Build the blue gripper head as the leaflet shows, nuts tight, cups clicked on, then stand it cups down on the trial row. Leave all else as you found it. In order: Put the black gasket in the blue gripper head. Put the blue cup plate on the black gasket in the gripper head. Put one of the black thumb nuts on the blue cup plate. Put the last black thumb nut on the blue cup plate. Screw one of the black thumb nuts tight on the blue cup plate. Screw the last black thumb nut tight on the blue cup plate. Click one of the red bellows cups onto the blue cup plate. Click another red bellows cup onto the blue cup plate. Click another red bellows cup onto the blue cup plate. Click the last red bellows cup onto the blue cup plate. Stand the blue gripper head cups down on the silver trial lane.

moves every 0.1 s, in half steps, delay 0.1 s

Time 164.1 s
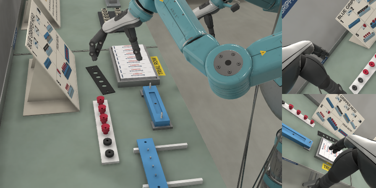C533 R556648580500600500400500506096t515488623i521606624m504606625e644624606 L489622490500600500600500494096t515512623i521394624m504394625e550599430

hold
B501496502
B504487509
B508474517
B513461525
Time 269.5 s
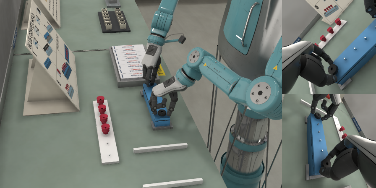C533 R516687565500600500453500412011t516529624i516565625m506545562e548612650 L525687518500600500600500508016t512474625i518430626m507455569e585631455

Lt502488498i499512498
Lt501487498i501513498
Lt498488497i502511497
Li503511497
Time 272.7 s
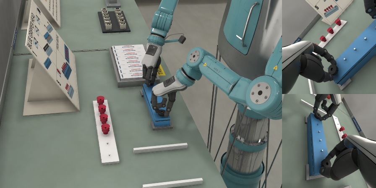C533 R516687565500600500453500412011t516529624i516565625m506545562e548612650 L525687518500600500600500508002t502464624i528439626m507455569e585631456

Lt496503500i504498499
Lt500505500i499496500
Lt507507500i492493500
Lt514508500i487493500
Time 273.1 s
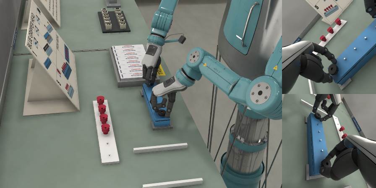C533 R516687565500600500453500412011t516529624i516565625m506545562e548612650 L525687518500600500600500508007t500468624i530436625m507455569e585631456

Lt514506500i486495500
Lt510500499i491501499
Lt505493499i497508499
Lt502487498i500513498
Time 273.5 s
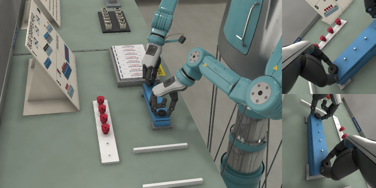C533 R516687565500600500453500412011t516529624i516565625m506545562e548612650 L525687518500600500600500508015t515473624i515431625m507455569e585631455

Lt499487498i502512498
Lt498488497
Lt498488497i503511497
Lt497488497i503512497
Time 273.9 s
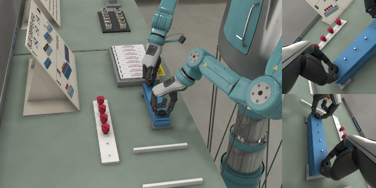C533 R516687565500600500453500412011t516529624i516565625m506545562e548612650 L525687518500600500600500508010t514470624i516434625m507455569e585631455

Lt497487497i504512497
Lt497486497i505513497
Lt498485498i505513497
Lt499485498i503514497
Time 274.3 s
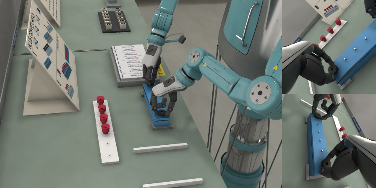C533 R516687565500600500453500412011t516529624i516565625m506545562e548612650 L525687518500600500600500508008t507468624i522435625m507455569e585631456

hold
Lt497497500i503503500
Lt496500500i504500500
Lt495502499i504499499
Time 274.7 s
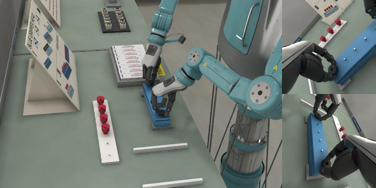C533 R516687565500600500453500412011t516529624i516565625m506545562e548612650 L525687518500600500600500508003t502465625i528438626m507455569e585631456

Lt498503499i501497499
Lt504507500i495494500
Lt512508500i489492500
Lt515507500i486494500
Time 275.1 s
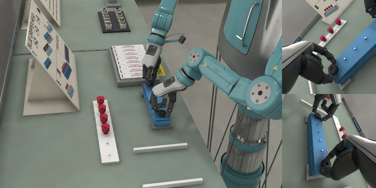C533 R516687565500600500453500412011t516529624i516565625m506545562e548612650 L525687518500600500600500508010t501469624i528434625m507455569e585631456

Lt512502500i489499500
Lt507496499i495505499
Lt503489498i499512498
Lt502487497i501513497
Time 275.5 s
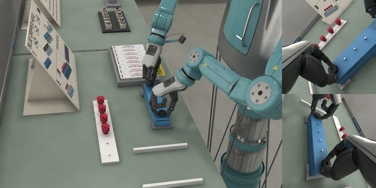C533 R516687565500600500453500412011t516529624i516565625m506545562e548612650 L525687518500600500600500508013t515472624i516432625m507455569e585631456

Lt498488498
Li503511498
Lt497488497i504512497
Lt497488497i505512497
Lt496487497i504513496
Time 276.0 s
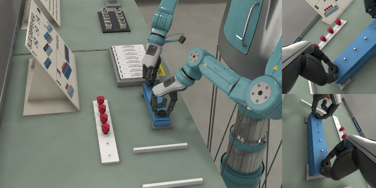C533 R516687565500600500453500412011t516529624i516565625m506545562e548612650 L525687518500600500600500508010t513470624i517434625m507455569e585631456

Lt497486498i504513497
Lt498485498i503514497
Lt500485498i502514497
hold
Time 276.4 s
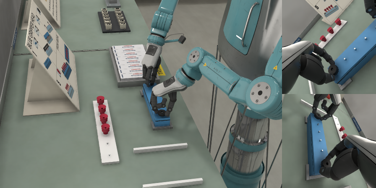C533 R516687565500600500453500412011t516529624i516565625m506545562e548612650 L525687518500600500600500508006t505467624i525436625m507455569e585631456

Lt497499500i503502500
Lt496502500i504499499
Lt497503500i503498499
Lt502506500i498495499
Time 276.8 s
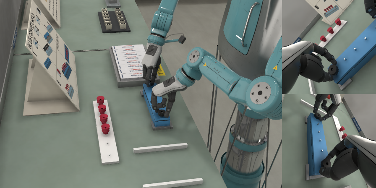C533 R516687565500600500453500412011t516529624i516565625m506545562e548612650 L525687518500600500600500508003t500465624i530438625m507455569e585631456

Lt509508500i491493500
Lt514508500i486493500
Lt513504500i487496500
Lt508499500i492502500
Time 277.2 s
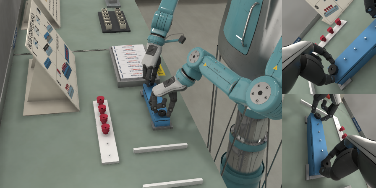C533 R516687565500600500453500412011t516529624i516565625m506545562e548612650 L525687518500600500600500508014t507472624i523431625m507455569e585631456

Lt504491498i497509499
Lt502487497i500513498
Lt499488497i502512497
Lt498489498
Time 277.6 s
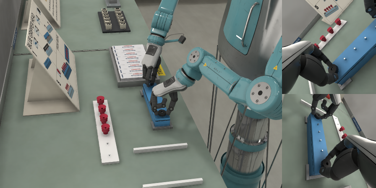C533 R516687565500600500453500412011t516529624i516565625m506545562e548612650 L525687518500600500600500508011t515471624i515434625m507455569e585631456

Lt497488497i503511497
Lt497488497i504511497
Lt497487497i505512497
Lt497486497i505513497
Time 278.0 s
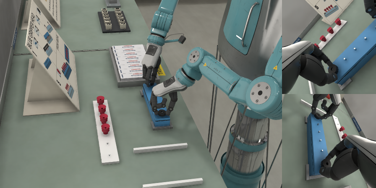C533 R516687565500600500453500412011t516529624i516565625m506545562e548612650 L525687518500600500600500508010t512470624i517434625m507455569e585631456

Lt497485498i504514497
Lt498485498i502514497
Li500514497
Lt496497500i502503500
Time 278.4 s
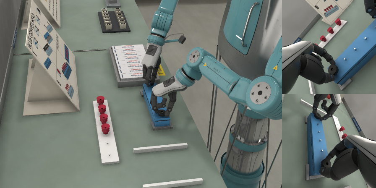C533 R516687565500600500453500412011t516529624i516565625m506545562e548612650 L525687518500600500600500508005t505466624i526437625m507455569e585631456

Lt496501500i504500500
Lt496502500i504499499
Lt499504500i500497499
L500502500t506507500i494494500
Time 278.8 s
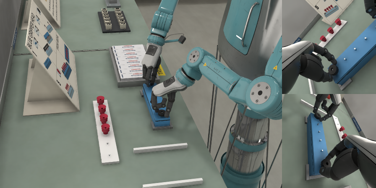C533 R516687565500600500453500412011t516529624i516565625m506545562e548612650 L525687518500600500600500508004t500465624i531438625m507455569e585631456

Lt513508500i488492500
Lt515507500i486494500
Lt511502499i490499499
Lt505494499i495507499
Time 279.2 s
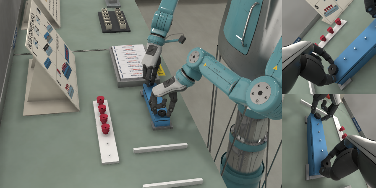C533 R516687565500600500453500412011t516529624i516565625m506545562e548612650 L525687518500600500600500508015t510473625i520430625m507455569e585631456

Lt502488498i499512498
Lt501487498i501513498
Lt498488498i502511498
Lt497488497i503511497
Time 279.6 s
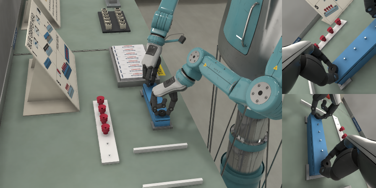C533 R516687565500600500453500412011t516529624i516565625m506545562e548612650 L525687518500600500600500508011t515471624i515434625m507455569e585631456

Lt497488497i504511497
Lt497487497i505512497
Lt497486497i505512497
Lt497485498i504513497
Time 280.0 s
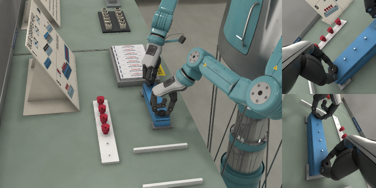C533 R516687565500600500453500412011t516529624i516565625m506545562e548612650 L525687518500600500600500508010t511470624i519435625m507455569e585631456

Lt498485498i502513497
Lt500485498i501513497
Li499513497
Lt496499500i503501500
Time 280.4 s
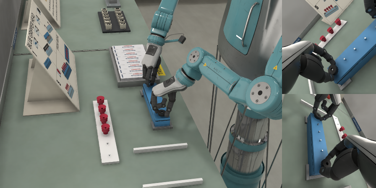C533 R516687565500600500453500412011t516529624i516565625m506545562e548612650 L525687518500600500600500508004t503465625i526438625m507455569e585631456

Lt495502500i504499500
Lt497504499i503497499
Lt503506499i497494499
Lt510508500i490492500
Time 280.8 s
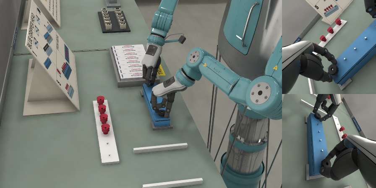C533 R516687565500600500453500412011t516529624i516565625m506545562e548612650 L525687518500600499600500508004t499466625i531437625m507455569e585631456

Lt515508500i486493500
Lt513504500i488498500
Lt508497499i493504499
Lt503490498i498510498
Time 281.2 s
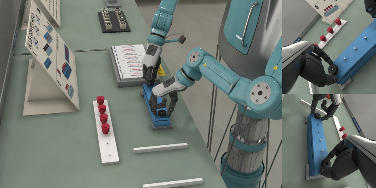C533 R516687565500600500453500412011t516529624i516565625m506545562e548612650 L525687518500600500600500508016t513474624i518430625m507455569e585631456

Lt502486498i501513498
Lt499488498i502512498
Lt498488498
Lt497488497i503511497
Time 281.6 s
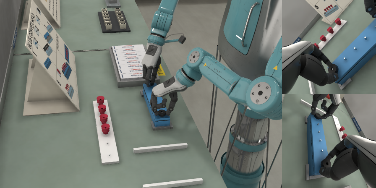C533 R516687565500600500453500412011t516529624i516565625m506545562e548612650 L525687518500600500600500508011t515470624i515434625m507455569e585631455

Lt497487497i505511497
Lt497487497i505512497
Lt497486497i505513497
Lt498485498i503513497
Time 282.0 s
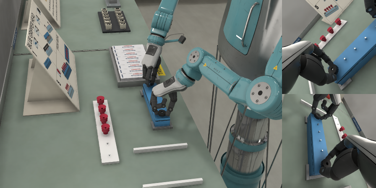C533 R516687565500600500453500412011t516529624i516565625m506545562e548612650 L525687518500600500600500508009t509469624i520435625m507455569e585631456

Lt499485498i502514497
Lt501486498
Lt497498500i503502500
Lt496501500i504499499
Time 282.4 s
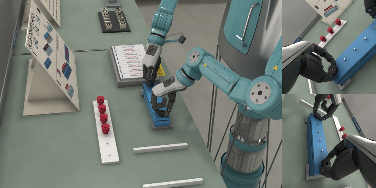C533 R516687565500600500453500412011t516529624i516565625m506545562e548612650 L525687518500600500600500508003t502465624i527438626m507455569e585631456

Lt496503500i504498499
Lt500505500i499496500
Lt508508500i493493500
Lt514508500i487493500
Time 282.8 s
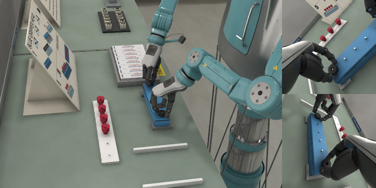C533 R516687565500600500453500412011t516529624i516565625m506545562e548612650 L525687518500600500600500508006t499467624i531437625m507455569e585631456

Lt514506500i486495500
Lt510500499i491501499
Lt505492499i497508499
Lt502487498i500513498
